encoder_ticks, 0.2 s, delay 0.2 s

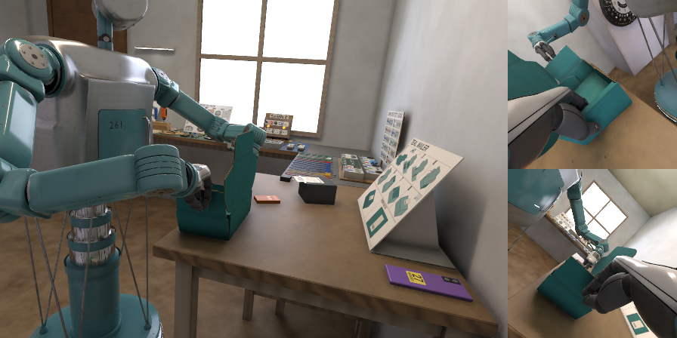R joints 40 37 -21 89 106 -83 -69, 475 -168 914, 0 49 -87, -1 87 49, 0, tips 14 38 124, 22 48 125, 4 49 125. L joints 56 38 -57 97 84 -70 -46, 464 116 836, 0 0 -100, -1 100 0, 4, tips 15 -45 123, 21 -64 125, 4 -63 123. Torso joints 275. Base. Camera 743 -734 1152, -25 94 -23, 96 28 8
2498,2465,1812,3056,3257,1107,1267,0,14,38,124,22,48,125,4,49,125,2684,2481,1404,3149,3002,1257,1525,4,15,-45,123,21,-64,125,4,-63,123,275,0,0,2048

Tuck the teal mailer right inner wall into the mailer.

2513,2445,1779,3066,3220,1116,1287,48,14,14,124,22,79,126,4,77,125,2683,2481,1404,3149,3002,1257,1525,0,18,-66,113,20,-49,120,5,-54,118,275,0,0,2048
